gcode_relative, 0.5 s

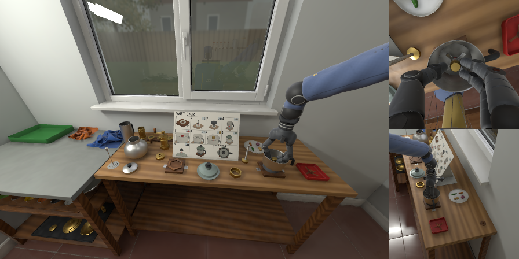R 601 -541 101, -1 0 -100, -64 -77 1, 27, tips 0 -26 176, 15 24 178, -15 24 178. Base. Camera 143 -23 577, 86 -15 -49, -17 -98 0

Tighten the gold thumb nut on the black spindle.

G91 G1 X-1.9 Y0.5 Z0.4 A0.4 B0.0 C51.1 S27.6
